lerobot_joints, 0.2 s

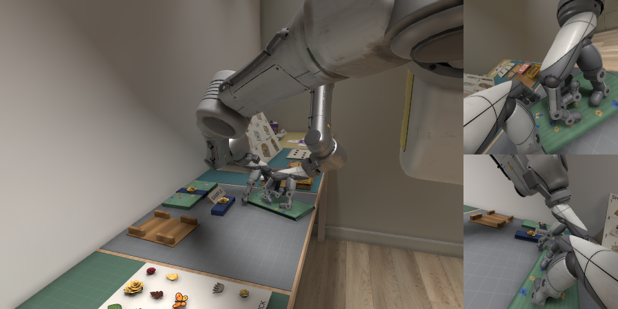R joints 79 56 -131 128 164 63 -25, 479 -238 19, 18 33 -93, 98 -8 17, 12, tips 16 31 122, 18 71 124, 7 47 80, -11 44 71. L joints 80 -8 -118 34 -19 38 100, 556 -284 23, 0 0 -100, 18 98 0, 104, tips 8 17 129, 25 -118 133, 6 -120 131, -11 -120 128. Torso joints 785. Camera 97 542 426, 55 -79 -27, -83 -56 -4
{"right_j1.pos": 78.8, "right_j2.pos": 56.5, "right_j3.pos": -131.3, "right_j4.pos": 128.2, "right_j5.pos": 163.5, "right_j6.pos": 63.3, "right_j7.pos": -25.5, "right_grip.pos": 12, "right_thumb_x.pos": 16.4, "right_thumb_y.pos": 30.5, "right_thumb_z.pos": 121.9, "right_index_x.pos": 17.7, "right_index_y.pos": 70.9, "right_index_z.pos": 123.9, "right_middle_x.pos": 7.0, "right_middle_y.pos": 46.8, "right_middle_z.pos": 80.2, "right_ring_x.pos": -10.9, "right_ring_y.pos": 43.8, "right_ring_z.pos": 71.3, "left_j1.pos": 80.3, "left_j2.pos": -7.8, "left_j3.pos": -117.5, "left_j4.pos": 34.0, "left_j5.pos": -18.7, "left_j6.pos": 37.6, "left_j7.pos": 100.4, "left_grip.pos": 100, "left_thumb_x.pos": 8.0, "left_thumb_y.pos": 17.1, "left_thumb_z.pos": 129.1, "left_index_x.pos": 25.0, "left_index_y.pos": -118.3, "left_index_z.pos": 132.5, "left_middle_x.pos": 6.1, "left_middle_y.pos": -119.8, "left_middle_z.pos": 131.2, "left_ring_x.pos": -11.1, "left_ring_y.pos": -120.1, "left_ring_z.pos": 127.6, "t1.pos": 784.6}

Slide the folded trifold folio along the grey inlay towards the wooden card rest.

{"right_j1.pos": 78.0, "right_j2.pos": 56.2, "right_j3.pos": -131.3, "right_j4.pos": 127.8, "right_j5.pos": 162.7, "right_j6.pos": 63.7, "right_j7.pos": -25.4, "right_grip.pos": 19, "right_thumb_x.pos": 15.0, "right_thumb_y.pos": 23.7, "right_thumb_z.pos": 124.6, "right_index_x.pos": 17.6, "right_index_y.pos": 70.5, "right_index_z.pos": 123.4, "right_middle_x.pos": 7.0, "right_middle_y.pos": 46.8, "right_middle_z.pos": 80.3, "right_ring_x.pos": -10.9, "right_ring_y.pos": 43.6, "right_ring_z.pos": 71.7, "left_j1.pos": 81.3, "left_j2.pos": -7.8, "left_j3.pos": -118.2, "left_j4.pos": 34.0, "left_j5.pos": -18.9, "left_j6.pos": 38.7, "left_j7.pos": 101.4, "left_grip.pos": 100, "left_thumb_x.pos": 8.0, "left_thumb_y.pos": 15.5, "left_thumb_z.pos": 130.1, "left_index_x.pos": 25.1, "left_index_y.pos": -117.6, "left_index_z.pos": 132.4, "left_middle_x.pos": 6.1, "left_middle_y.pos": -117.8, "left_middle_z.pos": 132.2, "left_ring_x.pos": -11.1, "left_ring_y.pos": -118.1, "left_ring_z.pos": 128.6, "t1.pos": 784.2}
